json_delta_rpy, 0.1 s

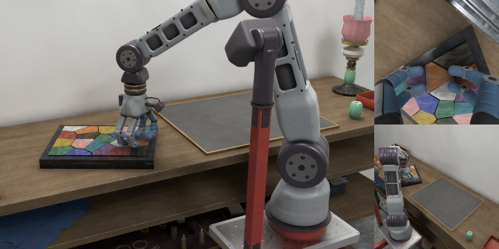R 629 336 34, -1 0 -100, -56 83 0, 45, tips 19 -30 131, 18 30 131, -18 30 131, -18 -30 131. Camera -587 785 620, 83 -41 -38, -44 -90 1

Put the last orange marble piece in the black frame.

{"arm": {"position": {"x": 0.0, "y": 0.0, "z": 2.0}}}
